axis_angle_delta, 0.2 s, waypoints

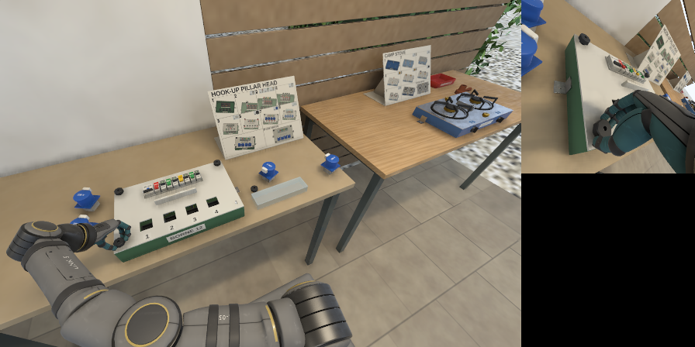R 471 363 79, -1 0 -100, 69 -73 -1, 23, tips 11 21 104, 18 58 106, 3 55 105. Base. Camera 13 125 663, 65 -30 -70, -43 -90 0

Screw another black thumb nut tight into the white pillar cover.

position: -0.1 -0.1 0.1; rotation: 0.00 0.00 1.00 33.0; gripper: 3.0; thumb: 0.0 -0.5 0.0; index: 0.0 0.5 0.0; middle: 0.0 0.6 0.0
base: 0.0 0.0 0.0
